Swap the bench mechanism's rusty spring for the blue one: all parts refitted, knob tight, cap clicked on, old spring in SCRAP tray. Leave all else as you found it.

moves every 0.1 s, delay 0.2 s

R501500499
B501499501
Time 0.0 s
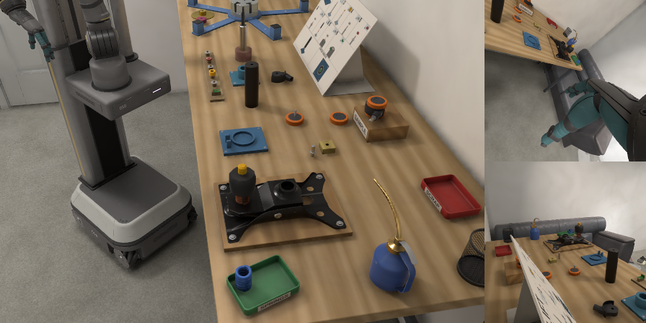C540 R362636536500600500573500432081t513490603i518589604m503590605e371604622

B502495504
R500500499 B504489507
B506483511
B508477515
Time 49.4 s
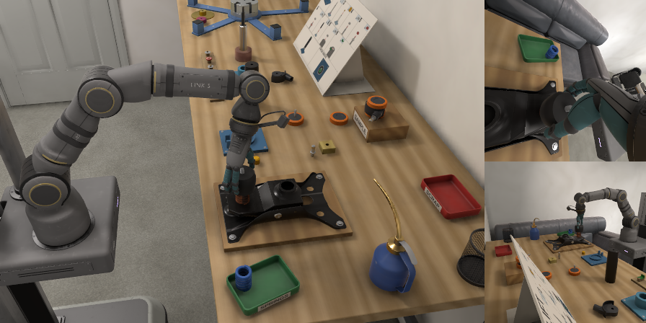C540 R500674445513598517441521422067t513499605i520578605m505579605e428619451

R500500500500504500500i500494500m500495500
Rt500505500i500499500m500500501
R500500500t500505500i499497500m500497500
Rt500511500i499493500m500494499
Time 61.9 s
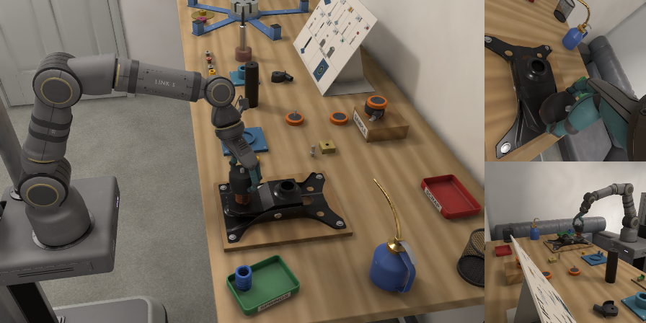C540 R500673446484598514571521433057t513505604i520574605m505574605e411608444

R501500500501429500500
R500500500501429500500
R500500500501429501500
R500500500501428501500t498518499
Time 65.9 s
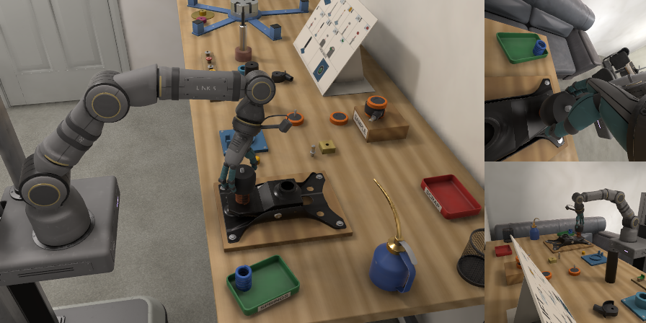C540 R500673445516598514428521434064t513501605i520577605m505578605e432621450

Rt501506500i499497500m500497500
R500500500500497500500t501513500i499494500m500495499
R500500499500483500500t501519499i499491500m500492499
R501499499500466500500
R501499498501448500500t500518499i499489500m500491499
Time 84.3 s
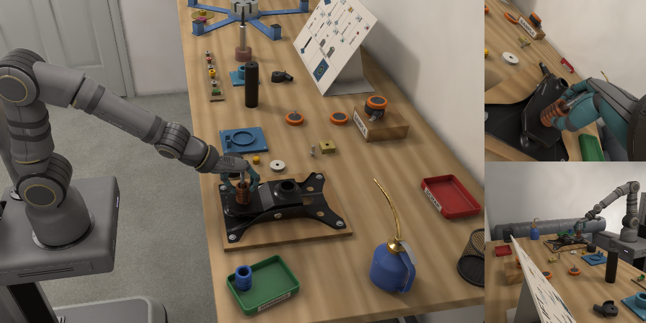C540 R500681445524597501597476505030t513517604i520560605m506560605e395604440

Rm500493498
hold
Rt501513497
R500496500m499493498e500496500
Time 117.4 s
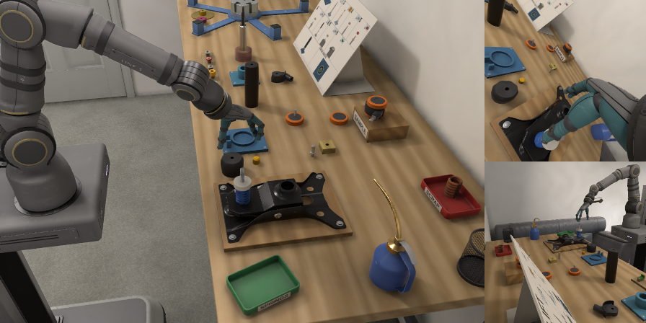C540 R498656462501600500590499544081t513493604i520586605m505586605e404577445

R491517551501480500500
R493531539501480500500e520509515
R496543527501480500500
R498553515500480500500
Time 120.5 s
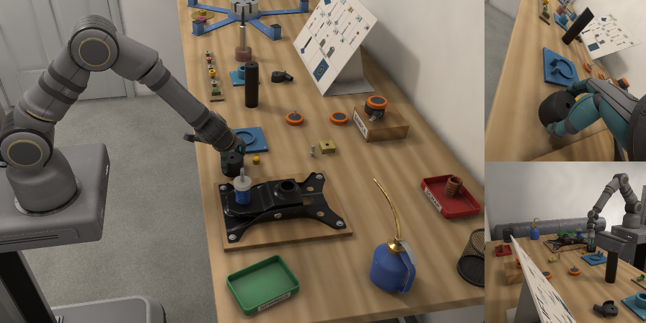C540 R493697487500600501552499586057t513506604i520575605m505576605e430593452

R500487500500503500500m500490499
R500473499500506500500i499490500
R500458499500509500500
R500447498500512500500
R500441498500514500500
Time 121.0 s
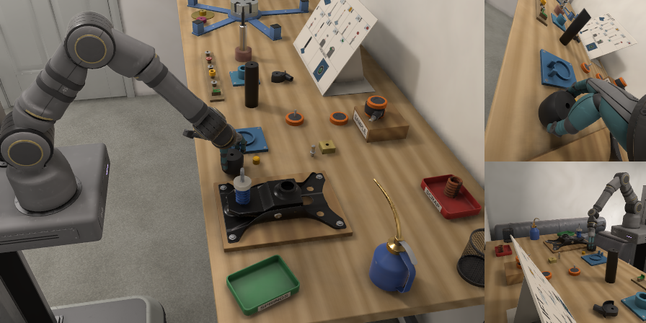C540 R493693488500600501554499584056t513506605i520574605m505574605e427590452

R500439495500515500500
R502441487500516500500
R504445478500517501500
R506454466500518501500
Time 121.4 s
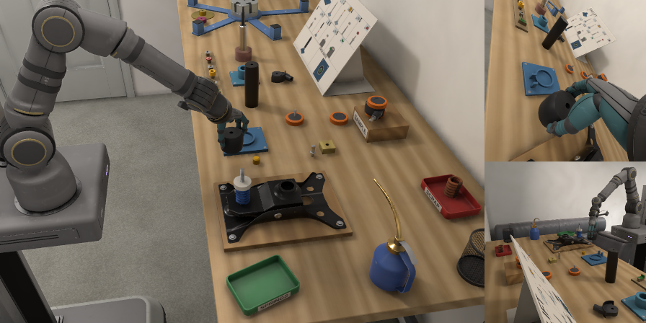C540 R493673487501600501567499574056t513506605i520574605m505574605e414582452

R508465455500519501500
R510478447500518500500
R511489442500516500500
R511496440500515500500
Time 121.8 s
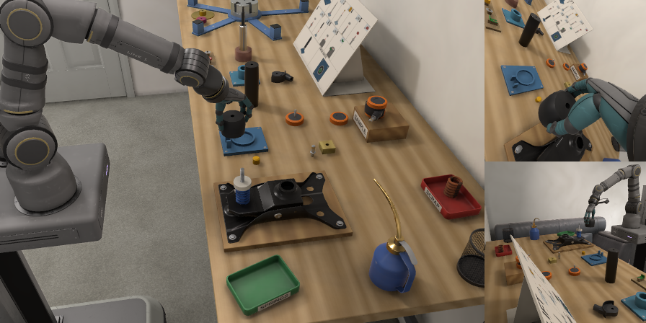C540 R495655476500600500582499558056t513506605i520574605m505574605e404578447

R511501442500514500500
R509510451500514500500t500518498
R507519463500515500500
R504526479499514500500
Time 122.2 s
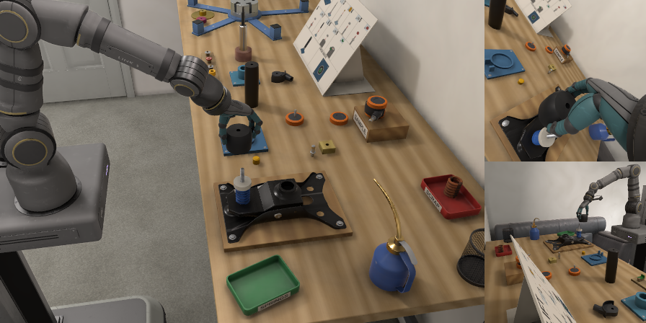C540 R498653455500600501591499540056t513506605i520574605m505574605e403577444

R502526491499511500500
R500518498500507500500
R500508500500503500500
hold
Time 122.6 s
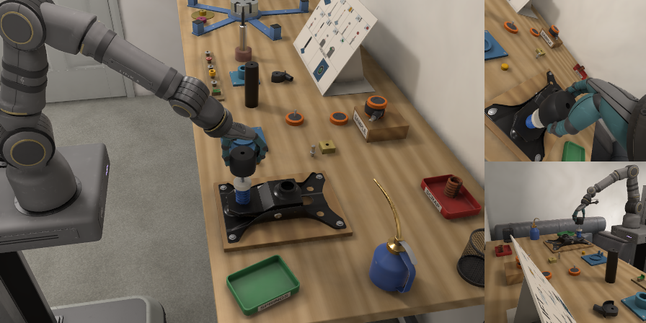C540 R500661445500600500597499524056t512506604i520574605m505574605e406578444

R500500500
hold
hold
R500503500
R500506500
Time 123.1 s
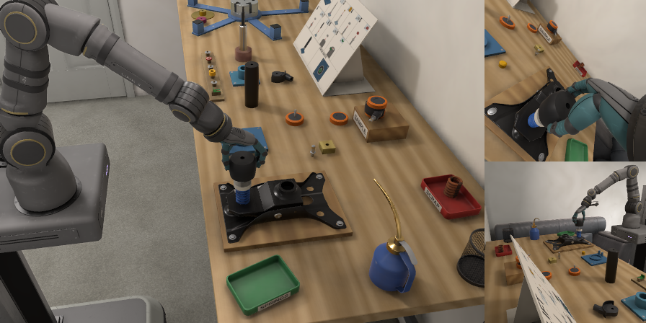C540 R500663445500600500598499522056t512506604i520574605m505574605e407578445

R500508499
R500509499
R500510499e506503504
R500512500
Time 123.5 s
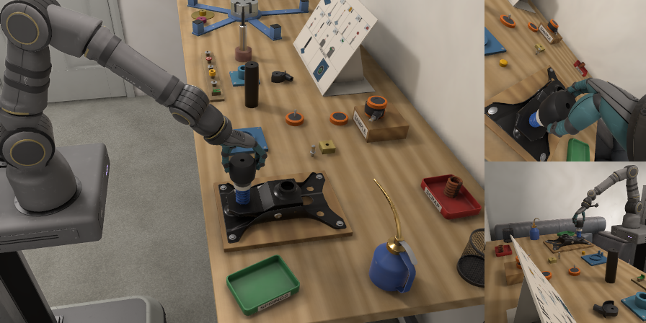C540 R500665445500600500598499522056t512506604i520574605m505574605e408579445

R501512500
R501513500
R501513499
R500512499
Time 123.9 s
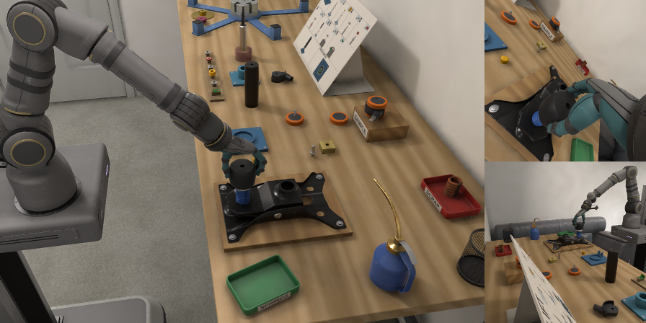C540 R500669445500600500598500522056t512506604i520574605m505574605e410579446

R500508500
hold
hold
hold
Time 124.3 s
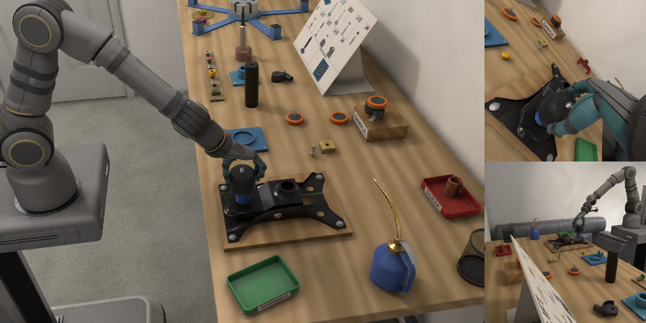C540 R500673445501600500598499522056t512506604i520574605m505574605e412580446

R500500500500498500500t501509500i500496500m500496500
R501499500500495500500t500501500i500500501m500500501
R501499500500492502500t500499500i500501500m500501500
R502499501499486503500t500499500i500501500m500501500
R502500501498470504500t500498500i500502500m500502500
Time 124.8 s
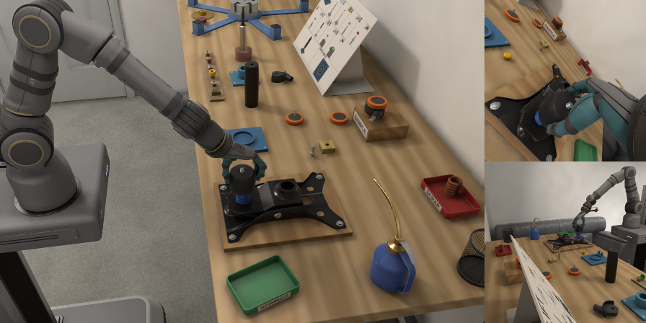C540 R500673445501600500597499524057t512505604i520575605m505575606e412580445

R501500501497454504500t500498500i500503500m500503500
R501500500497444504500t500491500i500508500m500508500
R501500500497440503500t500491500i500506500m500506500
R500500500496439503500
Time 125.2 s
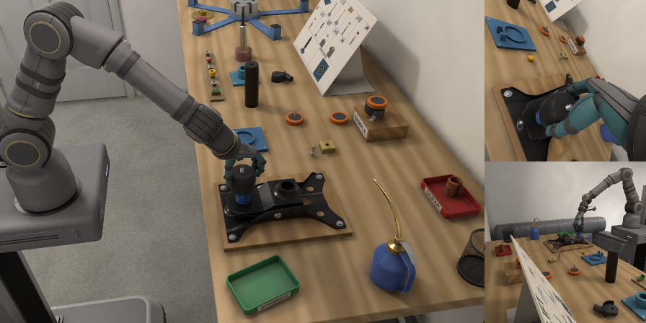C540 R500673446496600496579505561064t513501604i520578606m505578606e417583444

R499500500496439502500t500499500
R499500500496439501500t500502500e530527499
R499500500496439500500
R499500500495439499500
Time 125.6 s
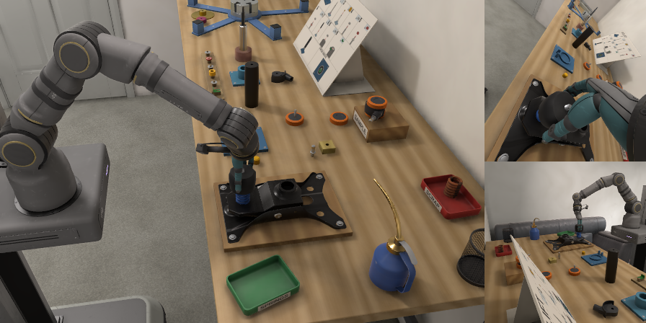C540 R500673446499599489514511598077t513494604i520583606m505583606e429591440

R498500500495440498500t500502500i500498500m501498500
R498499499496446497500t500505500i500496500m501496500
R499499500497454497500t500505500
R499499500498471498500t500504500i500497500m500496500
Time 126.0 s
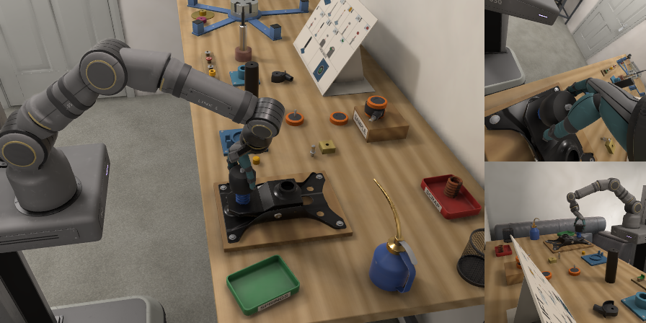C540 R500673446511598486443517580073t513497605i520581606m505582606e438600441

Rt500505500i500497500m500496500
R500500499499497500500t500505500i500497500m500496500
Rt500502500i500497500m500496500
Rt500499500i500497500m500500499
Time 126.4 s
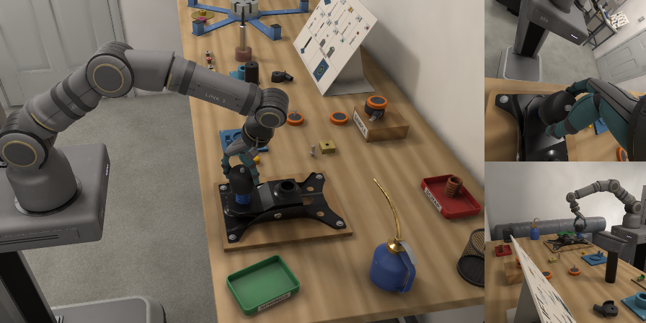C540 R500673446517598489420521556062t513502605i520577606m506577606e439602443

R500500500500503500500t500504500i500499500m500499499
R500500500500517500500t500512500i500497500m500496499
R501499500500534500500t500518499i499494500m500492499
R501499501500552500500t501517499i499493500e487484499
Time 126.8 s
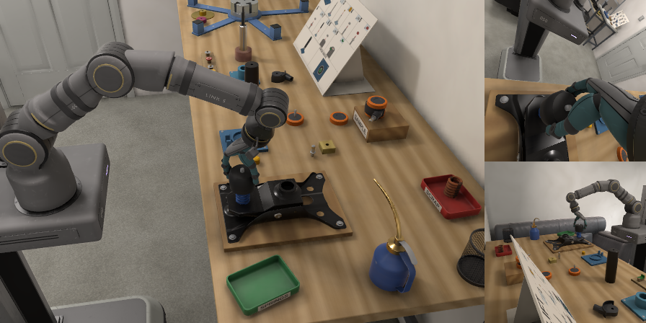C540 R500673446517598488421521558060t513503604i520576606m506576605e440602443

R501499501500563500500t502518499i499491500m500491500
R502499501500569500500
R502499501501571500500
R502499500500571500500
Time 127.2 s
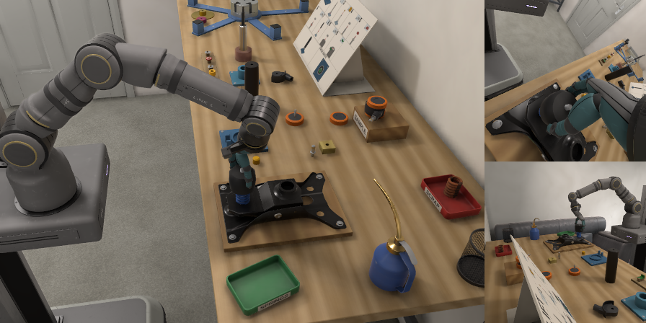C540 R500673445506598480472521594057t512505604i521575605m506575605e436597442

R502499500500571500500e471477513
R502499500500571500500
R502499500500572500500
R501499499500571500500
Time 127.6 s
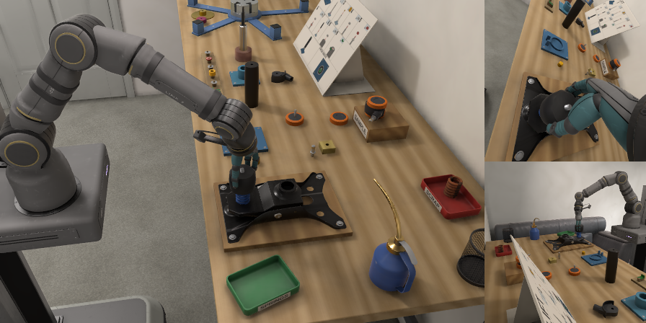C540 R500673445488598483556520581057t513505604i521575605m506575605e426589444

R501500499500571500500e481497534
R501500499499571500500
R501500499499571501500
R501499499499571501500
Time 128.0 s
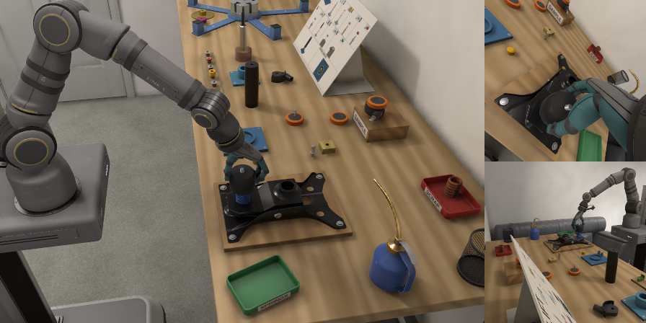C540 R500673445479598500598521507057t512505604i521575605m506575605e418584452

R501499498499571501500
R501499499499571501500
R500499499499571501500e518549542
R500499499499571501500
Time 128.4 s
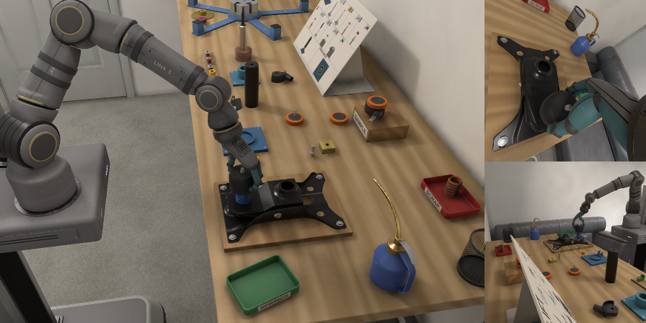C540 R500673446486598517567522429057t512505604i521575605m506575605e416592473

R500499499500571501500t503514499i499494500m500493499
R499499499500572502500t501504500i500498500m500498500
R499499499501569502500t501499500i500501500m501500500
R499499499501558502500t501498500i500501500m500501500
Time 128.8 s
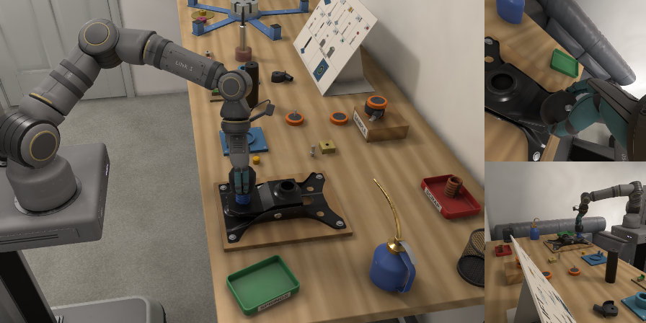C540 R500673446505598521486522403058t511505604i520575605m505575605e423608484

R499499500501541501500t501498500i500502500m500501500
R499500500500513501500t500497500i500502500m500502500
R500501500500487501500t500494500i500505500m500505500e495500505
R500501499500460501500t501493500i499506500m500507500
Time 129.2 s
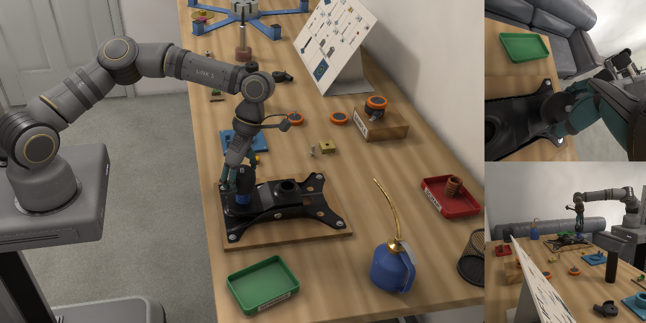C540 R500673445516598515430522432062t512503604i521577605m506578605e433615479

R501500499500442500500i499504500m500504500
R501499499500432499500e468474513
R501499499499430499500
R502499499499429499500
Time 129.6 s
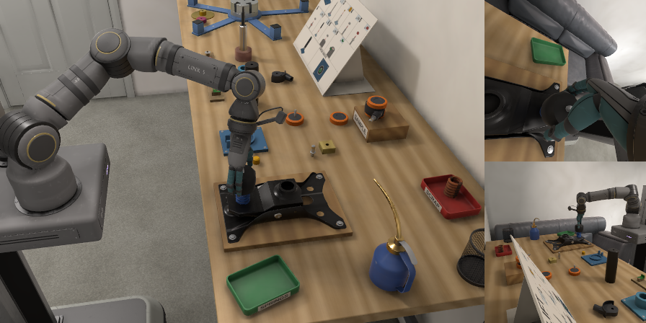C540 R500673446507598521471522407075t512496604i520583605m506583605e429613482

R502500500499429500500
R502500500499429500500
R501500500499429499500
R501500501500428499500
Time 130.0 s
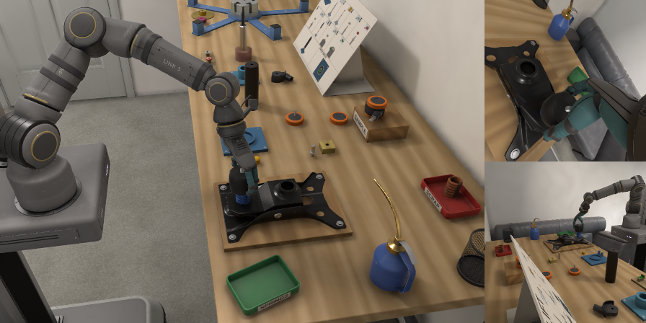C540 R500673446488598518554522419075t512495604i520583605m506583605e419600480

R501499501500428499500
R502497501500429499500e507484446
R501497501500429499500
R501498501501429499500
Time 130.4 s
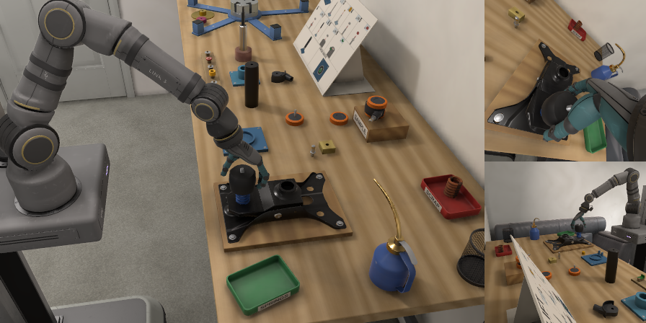C540 R500674446478598502597522492075t512495604i520583605m506583605e417586460

R500499501501428499500
R500500500501428500500
R499500500501428500500e529520487
R499500500501429500500
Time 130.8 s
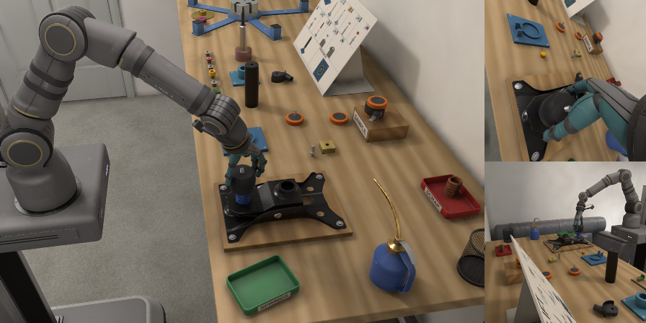C540 R500673446486598484568521570075t512495604i520583605m506583605e422586447

R498500500501429500500
R498501499500429500500
R498501498500430500500t500504500i500497500m500497500
R499500498500437500500t500506500i500495500m500495500
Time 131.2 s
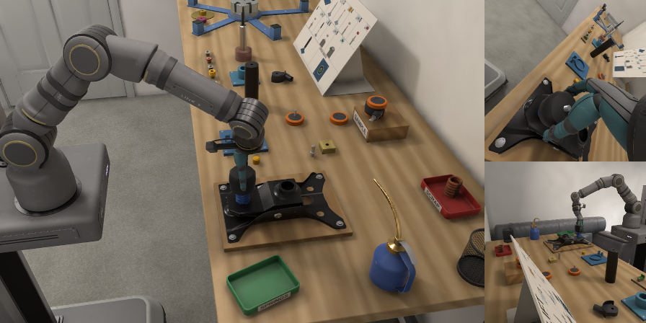C540 R500673446503598480487521597075t512495604i520583605m506583605e432593443

R499500499500447500500i500495500m500495500
R499500500500467500500t500505500i500496500m500495500
R499500500500484500500t500506500i500495500m500495500
Rt500506500m500495500
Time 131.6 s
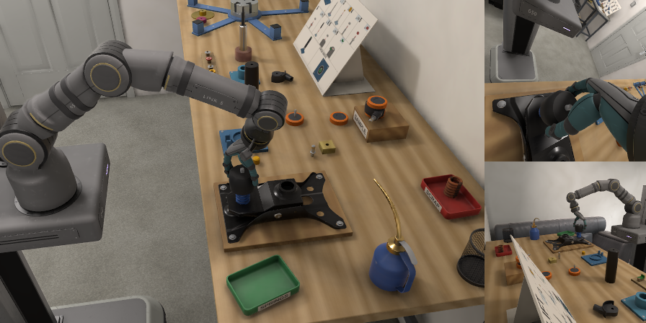C540 R500673446517598488424521562064t513501604i520578605m506578605e439601442

Rt500501500i501500500m500495500
Rt500505500i500498500m500498500
Rt500512500i500495500m500496499
Rt501518499i499492500m500493499
Rt501518499i499492500m500492499
Rt501519499i499490500m500491499
R499499499t501518499
hold
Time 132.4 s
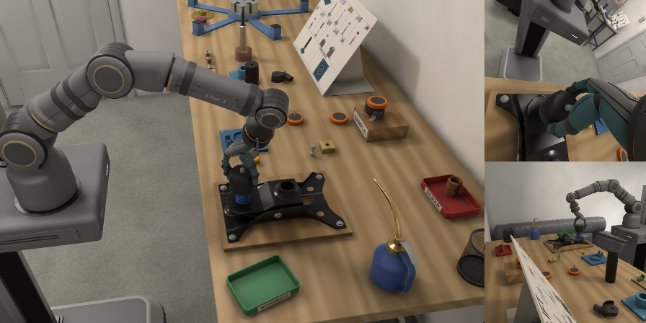C540 R500673446517598489420520556057t512505604i520575605m506575605e440602442

hold
R500499500500517500500e496496502
R500499500500536500500
R501499501500554500500
R501499501500564500500
R501499501500569500500
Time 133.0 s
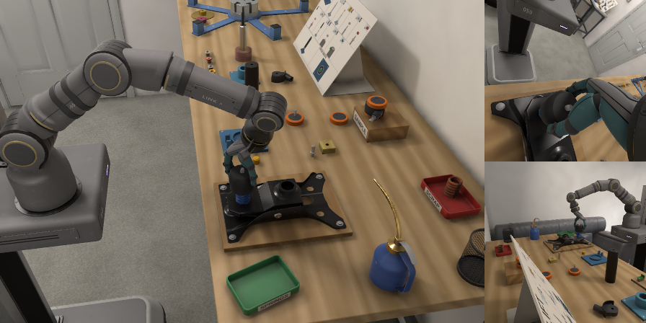C540 R500673446513598485437520575057t512505604i520575605m506575605e439601443

R502499500500571500500
R502499500500571500500
R502499500500571500500e471478514
R502499499500571500500t503518499
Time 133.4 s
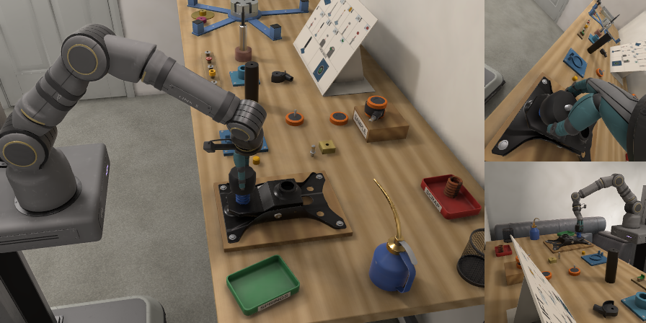C540 R500673445497598480516520597057t512505604i520575605m506575605e431593442

R501499499500571500500
R501499499500571500500
R501499499500571501500
R501500498500571501500e488505546
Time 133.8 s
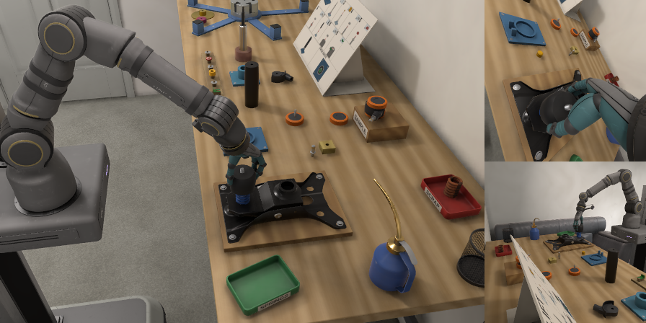C540 R500673445482598490585520548057t513505604i520575605m506575605e421585447

R501500498500571501500
R500499498499571500500
R500499499498571501500
R500498499498571501500
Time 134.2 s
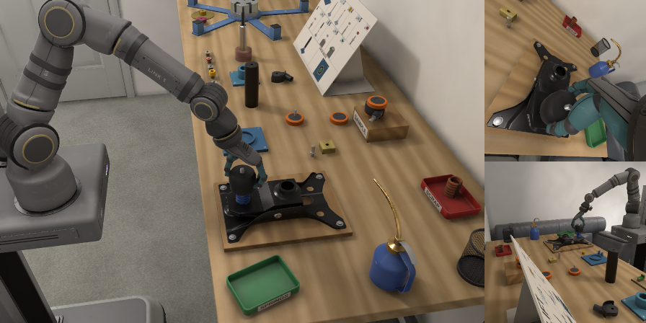C540 R500673445480598508594522475057t513505604i520575605m506574605e416586461

R500498499499572501500
R500498499500572501500
R499499499500572501500t501514499i499493500m500493499e530543511
R499499499500571502500t501505500i500498500m500498500
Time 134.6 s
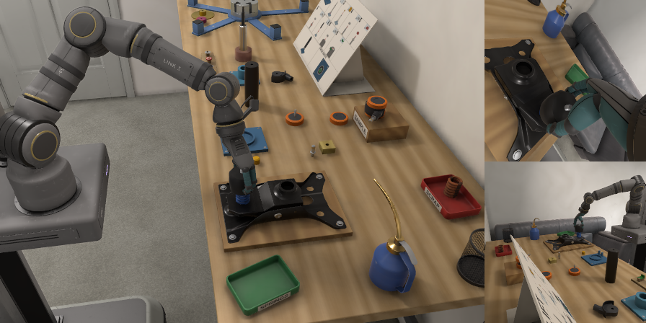C540 R500673446493598520539521411057t513505604i520575605m506574605e418600480

R499499499500569502500t501499500i500501500m501500500
R499499499501557502500t501499500i500501500m500501500
R499499499501540501500t501498500i500501500m500501500
R499500499501513501500t502498500i500502500m500502500
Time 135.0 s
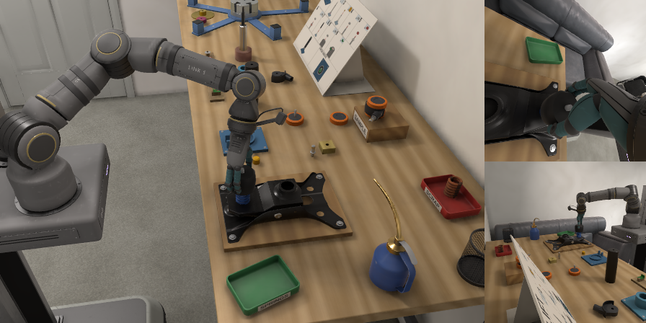C540 R500673446511598519455522413059t512504604i520576605m506576605e429613482

R499500499500487501500t502494500i500505500m500505500
R500500499500461501500t501492500i500506500m500506500e483491513
R501500499500443500500t500494500
R501500499500433500500t500498500
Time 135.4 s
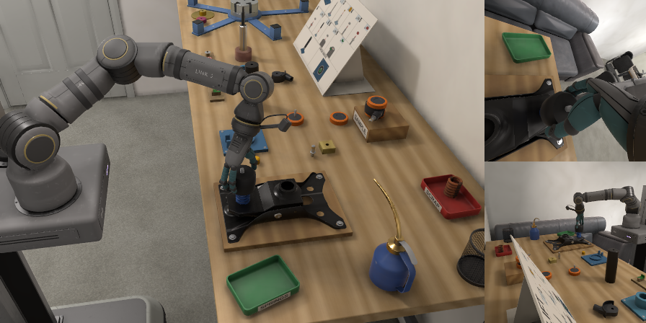C540 R500673445514598517438522424069t513498604i520580605m506580605e433615479

R501499499499429500500t500501500
R501499500499428500500
R502500500499428499500e477459480
R502500500500429499500
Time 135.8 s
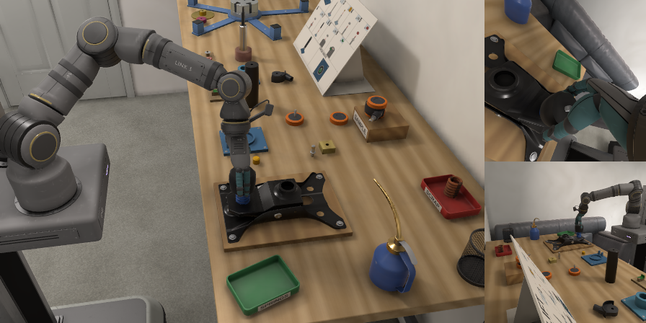C540 R500673445497598522514522403075t513495604i520583605m506583605e423607483

R502500500499429499500
R501500500499429499500
R501499501500429499500
R501498501500429499500
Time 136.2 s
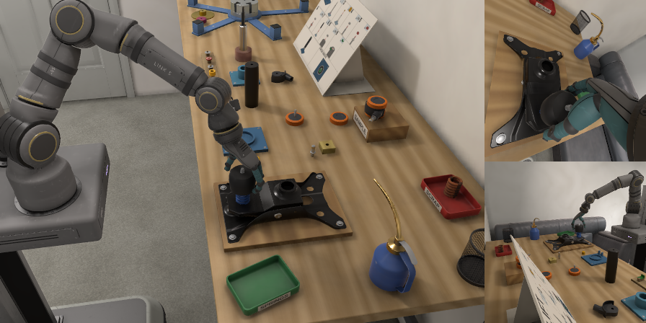C540 R500674446482598511584522450075t513496604i520583605m506583605e416591472

R502497501500428499500
R501497501500428499500e518504468
R500499501501428499500
R500500501501429500500
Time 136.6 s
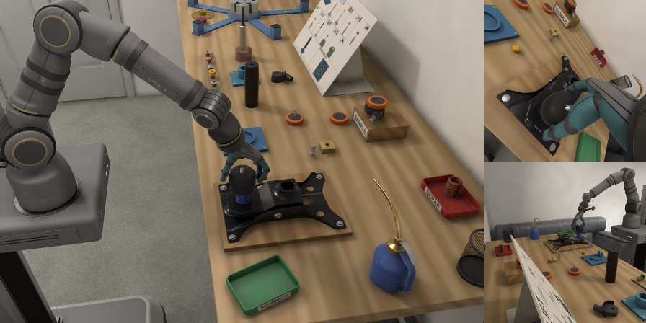C540 R500673446480598492591521534075t513496604i520583605m506583605e418584451

R499500501501429500500
R499500500501429500500
R498500499501428500500
R498500499500429500500e527527498
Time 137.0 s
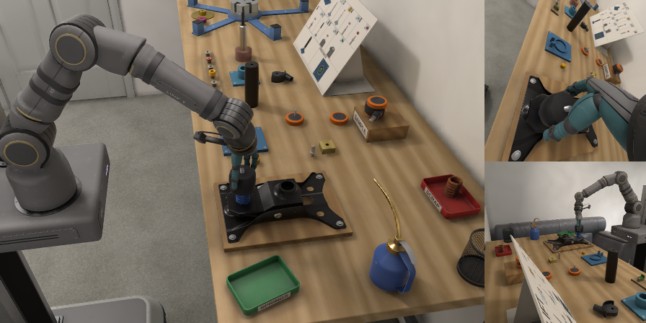C540 R500673446494598480531521593075t513496604i520583605m506583605e427589444

R498501499500430500500t500504500i500496500m500497500
R499500499500437500500t500506500i500494500m500495500
R499500498500447500500t499506500i500494500m500495500
R499500499500467500500t499506500i500494500m500495500
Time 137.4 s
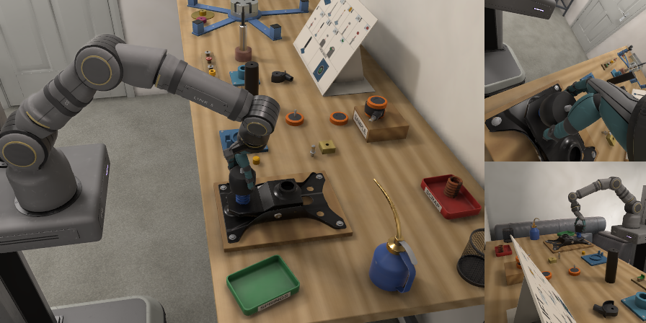C540 R500673446512598483447521582071t513498604i520581605m506581605e436598442

Rt500506500i500494500m500495500
R500500500500496500500t500506500i500499500m500495500
Rt500501500m500495500
Rt499507500i499496500m500498500
